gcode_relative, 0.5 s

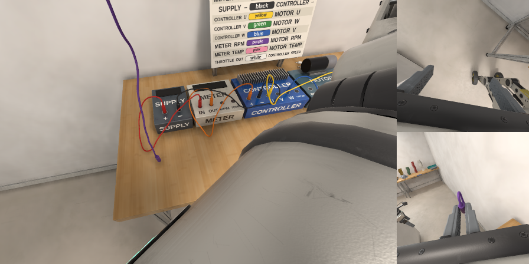R 325 -150 536, 78 58 -24, 60 -80 0, 11. L 294 429 216, 20 -3 -98, -15 -99 0, 110. Base. Head -43 54. Camera 94 -49 479, 43 -39 -81, -68 -73 0

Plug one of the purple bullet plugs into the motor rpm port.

T1 G91 G1 X-7.6 Y-75.7 Z-66.8 A-2.7 B3.8 C2.6 S0.0
